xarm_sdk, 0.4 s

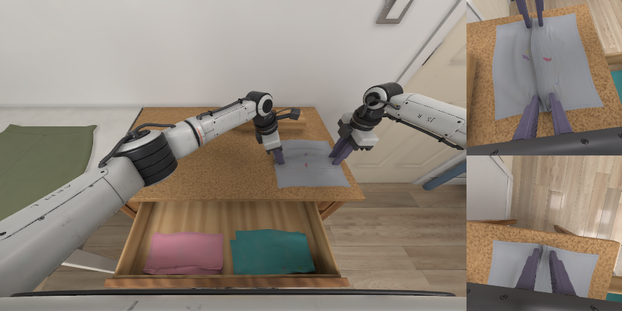R 537 -386 814, 0 0 -100, -100 1 0, 22. L 537 -178 817, 1 -43 -90, -100 0 -1, 22. Base. Head 0 50. Camera 145 1 1300, 64 0 -77, 0 -100 0
right.set_servo_cartesian([537.1, -385.9, 813.5, -179.8, -0.1, -90.5])
right.set_gripper_position(145)
left.set_servo_cartesian([536.8, -178.0, 817.3, -179.7, -25.4, -90.0])
left.set_gripper_position(145)
base.move(0.0, 0.0, 0.0)
head.move(0.0, 50.1)

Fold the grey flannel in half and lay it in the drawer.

right.set_servo_cartesian([537.3, -386.8, 808.6, -179.9, -0.1, -90.5])
right.set_gripper_position(105)
left.set_servo_cartesian([537.7, -177.1, 812.4, -179.6, -25.1, -89.8])
left.set_gripper_position(105)
head.move(0.1, 50.0)
